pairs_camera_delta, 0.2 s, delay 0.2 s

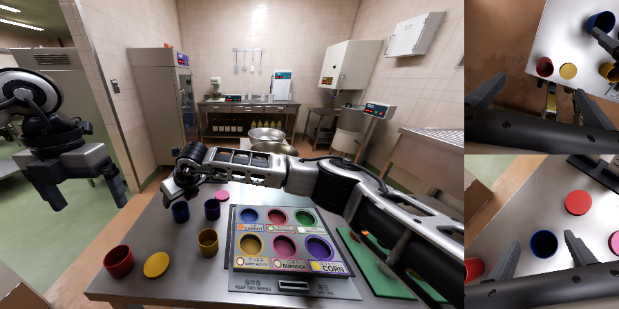R -169 135 488, -40 60 69, 65 -34 68, 69. L -288 97 315, 0 89 45, 100 -3 6, 110. Base. Camera 431, 0 -89 -45

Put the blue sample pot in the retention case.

R: position x=+0 y=+36 z=+17 rotation rx=+0.0 ry=+0.0 rz=-0.1 | L: position x=+0 y=+0 z=+0
